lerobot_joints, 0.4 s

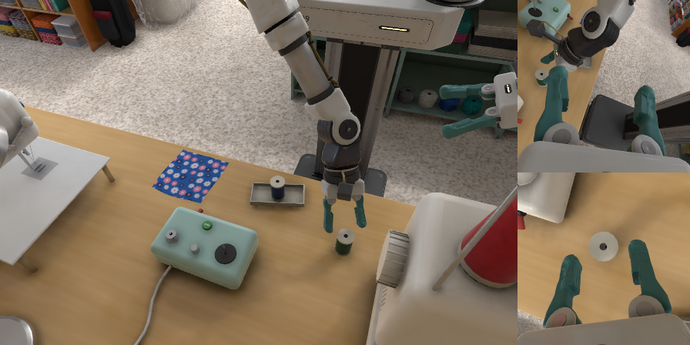R joints -3 79 35 89 46 -26 101, 504 91 78, 48 27 -83, 51 -86 1, 52. L joints 39 40 6 114 -129 -77 -146, 386 207 300, 7 -91 -42, -98 -14 14, 72. Torso joints 770. Camera 894 105 665, -59 -29 -75, -38 92 -7
{"right_j1.pos": -2.8, "right_j2.pos": 79.0, "right_j3.pos": 35.0, "right_j4.pos": 88.8, "right_j5.pos": 45.9, "right_j6.pos": -26.2, "right_j7.pos": 101.3, "right_grip.pos": 72, "left_j1.pos": 38.7, "left_j2.pos": 39.8, "left_j3.pos": 6.2, "left_j4.pos": 113.6, "left_j5.pos": -128.8, "left_j6.pos": -77.4, "left_j7.pos": -145.9, "left_grip.pos": 100, "t1.pos": 769.9}

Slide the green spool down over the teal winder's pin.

{"right_j1.pos": -6.6, "right_j2.pos": 87.3, "right_j3.pos": 33.0, "right_j4.pos": 76.9, "right_j5.pos": 46.7, "right_j6.pos": -23.1, "right_j7.pos": 99.0, "right_grip.pos": 72, "left_j1.pos": 38.7, "left_j2.pos": 39.8, "left_j3.pos": 6.2, "left_j4.pos": 113.7, "left_j5.pos": -128.8, "left_j6.pos": -77.4, "left_j7.pos": -146.0, "left_grip.pos": 100, "t1.pos": 769.9}
